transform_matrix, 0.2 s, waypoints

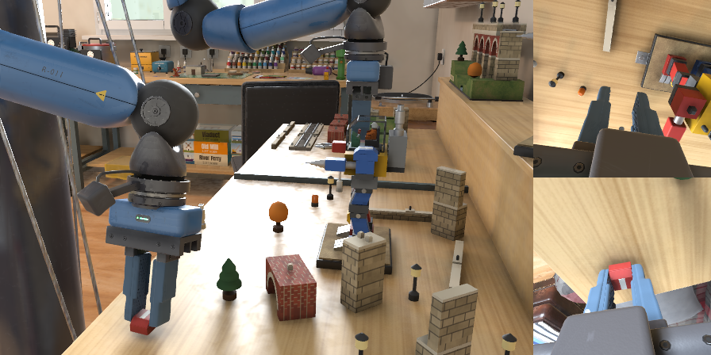R 223 -263 825, -5 -25 -97, 99 -17 0, 22. L 441 120 957, 0 0 -100, 0 -100 0, 27. Base. Camera 461 -747 1138, -19 94 -29, 98 20 0
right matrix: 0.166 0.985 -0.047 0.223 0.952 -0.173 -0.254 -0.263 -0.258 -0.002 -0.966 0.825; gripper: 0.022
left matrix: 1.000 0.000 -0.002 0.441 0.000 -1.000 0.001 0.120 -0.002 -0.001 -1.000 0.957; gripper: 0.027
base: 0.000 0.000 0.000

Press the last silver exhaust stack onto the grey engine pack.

right matrix: 0.167 0.985 -0.045 0.222 0.949 -0.173 -0.262 -0.263 -0.266 0.001 -0.964 0.818; gripper: 0.035
